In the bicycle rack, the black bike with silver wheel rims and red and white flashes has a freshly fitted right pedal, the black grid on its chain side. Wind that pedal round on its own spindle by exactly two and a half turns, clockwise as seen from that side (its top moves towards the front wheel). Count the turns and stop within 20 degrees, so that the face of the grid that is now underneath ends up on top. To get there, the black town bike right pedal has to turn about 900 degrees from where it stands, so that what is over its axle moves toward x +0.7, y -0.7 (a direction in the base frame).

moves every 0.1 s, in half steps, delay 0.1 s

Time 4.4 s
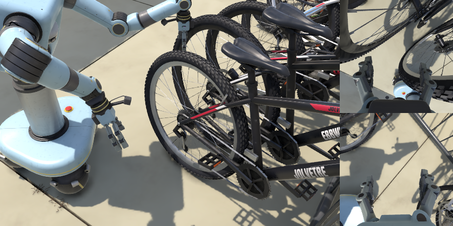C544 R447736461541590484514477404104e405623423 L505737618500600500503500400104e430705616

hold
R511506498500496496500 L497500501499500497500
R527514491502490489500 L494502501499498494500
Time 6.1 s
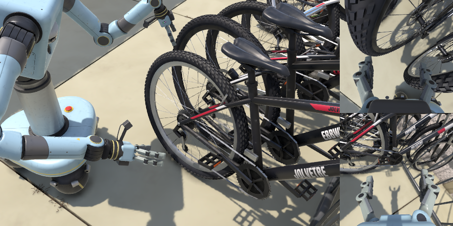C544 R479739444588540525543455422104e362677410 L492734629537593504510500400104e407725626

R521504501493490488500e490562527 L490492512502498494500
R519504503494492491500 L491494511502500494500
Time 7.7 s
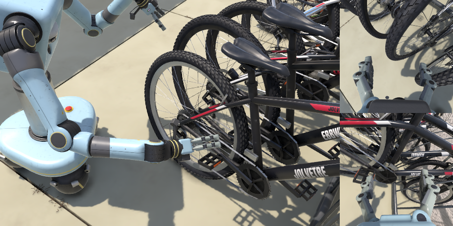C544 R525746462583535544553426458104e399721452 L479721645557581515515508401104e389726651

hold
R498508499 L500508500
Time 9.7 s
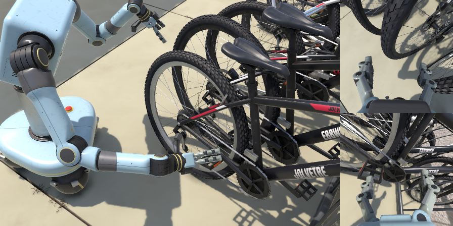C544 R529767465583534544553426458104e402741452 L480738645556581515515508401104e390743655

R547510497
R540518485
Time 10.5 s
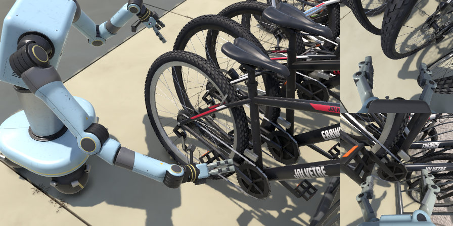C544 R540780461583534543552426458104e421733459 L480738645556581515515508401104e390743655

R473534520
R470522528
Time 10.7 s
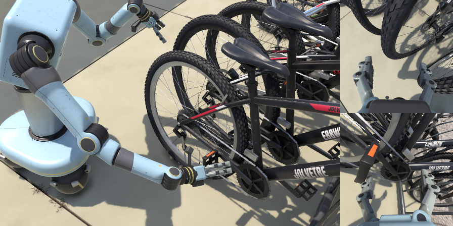C544 R537784463583534544552426458104e420735460 L480738645556581515515508401104e390743655

R467510533
R467496536
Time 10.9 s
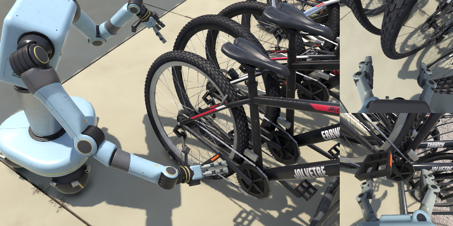C544 R534786466583534543552426458104e416738461 L480738645556581515515508401104e390743655

R469482537
R477468533
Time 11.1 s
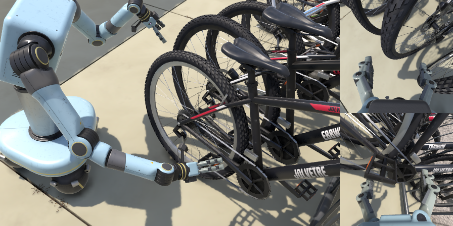C544 R531786470583534543552426458104e410742462 L480738645556581515515508401104e390743655

R483460527
R493452515
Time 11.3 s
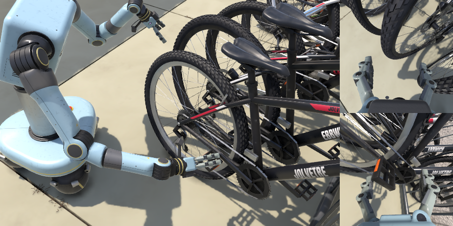C544 R529782473583534543552426458104e405744462 L480738645556581515515508401104e390743655

R501450506
R512452496
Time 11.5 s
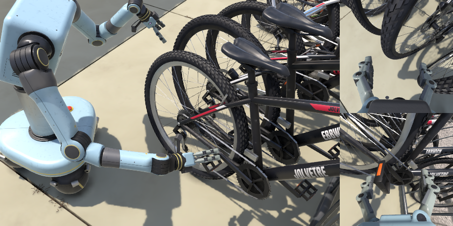C544 R528777474584534543552426458104e403745461 L480738645556581515515508401104e390743655

R520458487
R528466478
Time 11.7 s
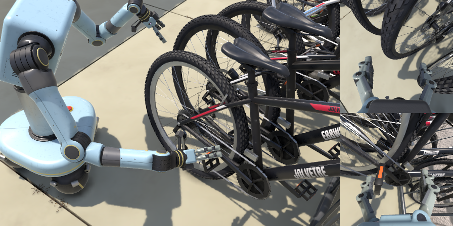C544 R530772473584534543552426458104e403744460 L480738645556581515515508401104e390743655

R531476470
R532492466
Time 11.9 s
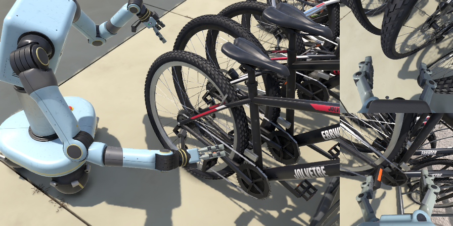C544 R533769471583534543552426458104e406742459 L480738645556581515515508401104e390743655

R530504464
R529518466
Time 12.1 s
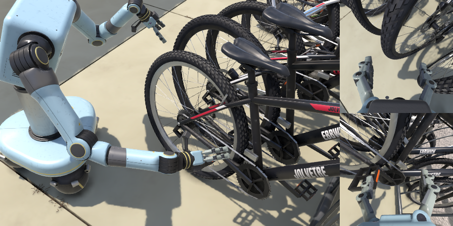C544 R536769467583534544552426458104e410740458 L480738645556581515515508401104e390743655

R523530467
R513540475
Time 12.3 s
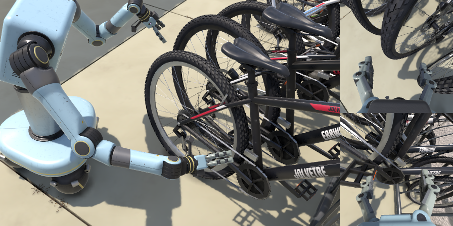C544 R539771464583534544552426458104e415737458 L479738645556581515515508401104e390743655

R505544484
R495546497
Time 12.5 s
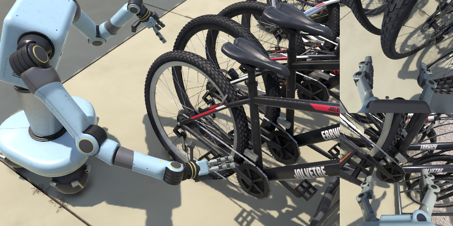C544 R540776462583534544552426458104e419734459 L480738645556581515515508401104e390743655

R487546506
R479540515
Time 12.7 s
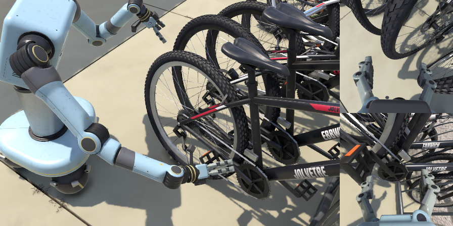C544 R540781462583534544552426458104e421733460 L480738645556581515515508401104e390743655

R472530522
R466518531
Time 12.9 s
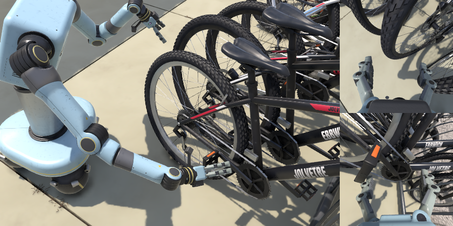C544 R537785463583534544552426458104e420735461 L480738645556581515515508401104e390743655

R466506535
R467490536
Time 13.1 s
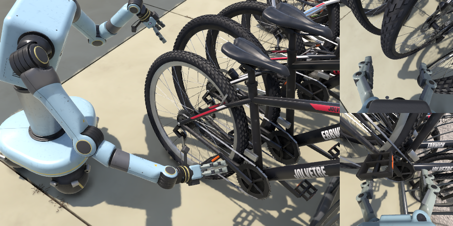C544 R534786466583534543552426458104e415738461 L480738645556581515515508401104e390743655

R472478537
R478464531
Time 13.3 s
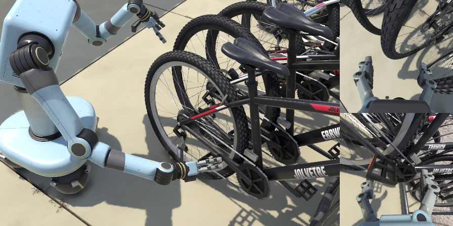C544 R530785470583534543552426458104e409742462 L480738645556581515515508401104e390743655

R485458524
R497452512
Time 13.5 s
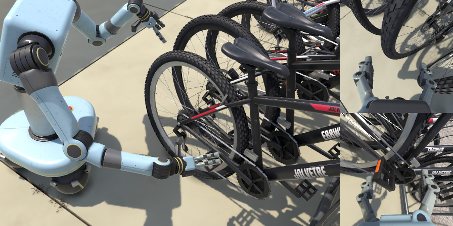C544 R528781473583534543552426458104e405744461 L480738645556581515515508401104e390743655

R507452504
R514454493
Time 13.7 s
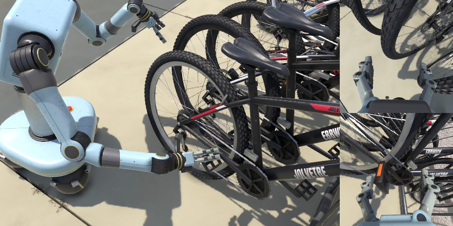C544 R528776474584534543552426458104e403745461 L480738645556581515515508401104e390743655

R522458483
R529468473
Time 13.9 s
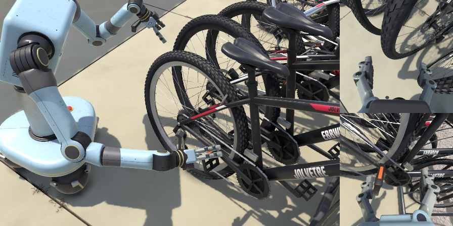C544 R530772473583534543552426458104e404744460 L480738645556581515515508401104e390743655

R532480468
R533496464
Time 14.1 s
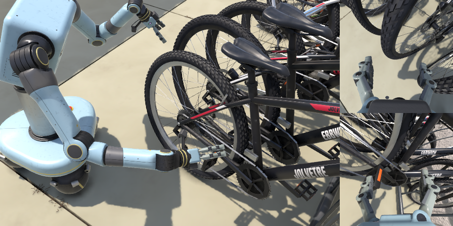C544 R533769470583534543552426458104e407742458 L480738645556581515515508401104e390743655

R532508466
R526522467
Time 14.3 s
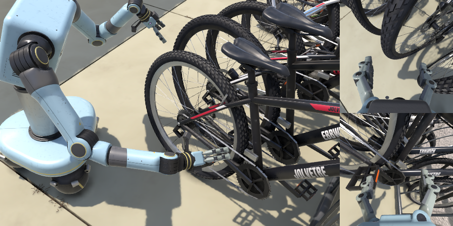C544 R537769467583534544552426458104e411739458 L480738645556581515515508401104e390743655

R521532471
R511542479
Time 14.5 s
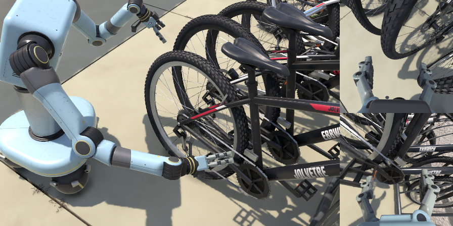C544 R539772463583534544552426458104e416737458 L480738645556581515515508401104e390743655

R501544487
R491546499
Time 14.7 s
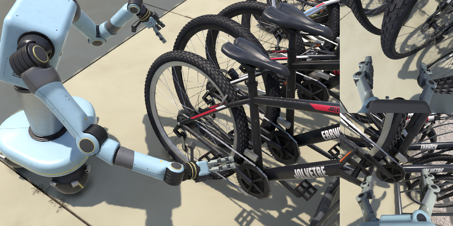C544 R540777462583534544552426458104e420734459 L480738645556581515515508401104e390743655

R484544506
R476538518
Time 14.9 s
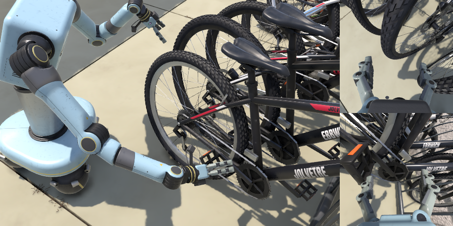C544 R539781462583534544552426458104e421733460 L480738645556581515515508401104e390743655

R471528527
R469514530
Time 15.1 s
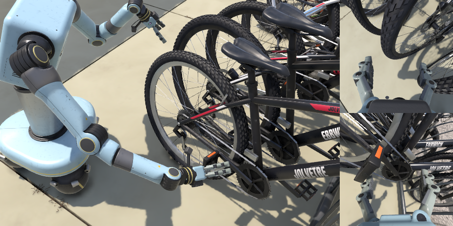C544 R537785464583534544552426458104e420735461 L480738645556581515515508401104e390743655

R472502529
R478494524
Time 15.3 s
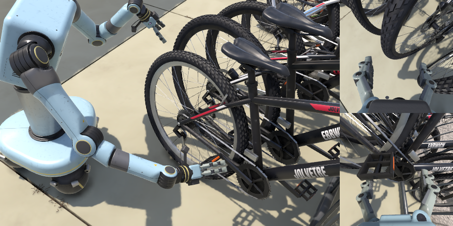C544 R533786467583534543552426458104e415739461 L480738645556581515515508401104e390743655

R483492520
R490490512
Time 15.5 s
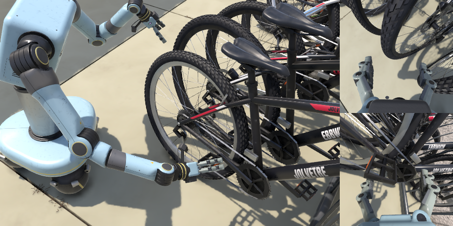C544 R532786469583534543552426458104e411741462 L480738645556581515515508401104e390743655

R493492507
R498494503
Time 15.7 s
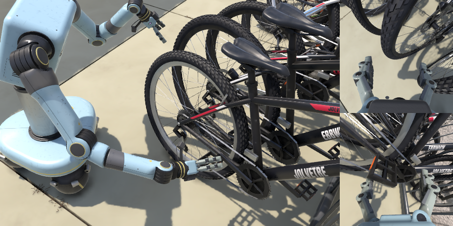C544 R530785470583534543552426458104e408743462 L480738645556581515515508401104e390743655

hold
hold
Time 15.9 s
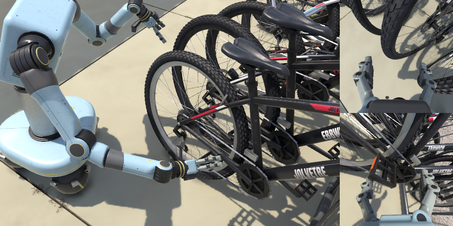C544 R530785471583534543552426458104e408743462 L480738645556581515515508401104e390743655

hold
R494500491
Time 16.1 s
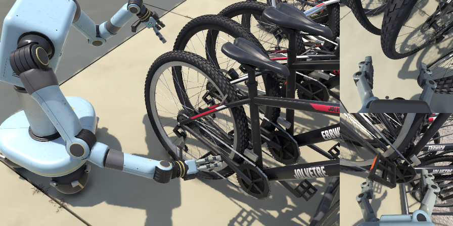C544 R530785471583534543552426458104e408743462 L480738645556581515515508401104e390743655

R487500480
R475498465
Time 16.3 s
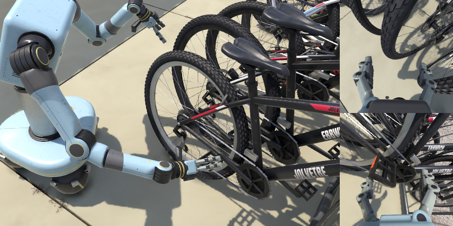C544 R529785469583534543552426458104e408743461 L480738645556581515515508401104e390743655

R463494455
R447490445
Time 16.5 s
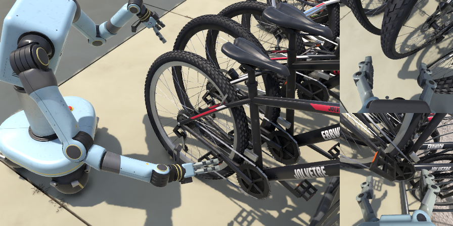C544 R527785465583534543552426458104e405743459 L480738645556581515515508401104e390743655

R440488442
R447488449
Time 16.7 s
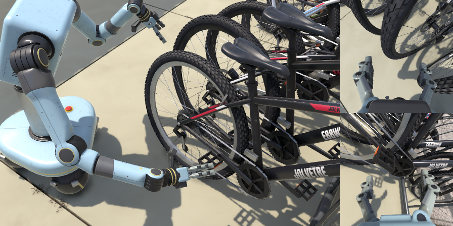C544 R521784459583534543552426458104e400743454 L480738645556581515515508401104e390743655

R458490461
R477494480
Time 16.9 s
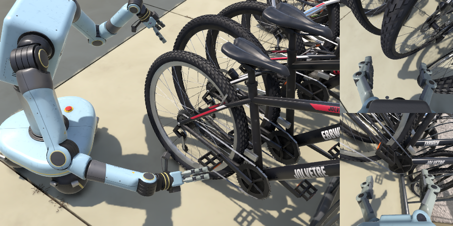C544 R515782454584534543552426458104e394742448 L480738645556581515515508401104e390743655

R493498493
hold
